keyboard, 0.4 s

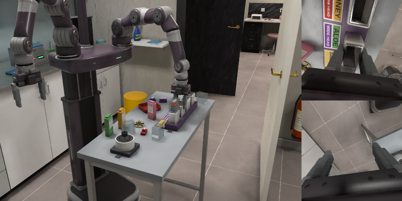R -492 433 1078, 0 100 0, 67 0 74, 94. L 157 608 1421, 0 100 0, 91 0 -42, 39. Base. Camera 696, 0 38 93, 100 1 0

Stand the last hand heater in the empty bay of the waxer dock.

L> d1 f4 x11
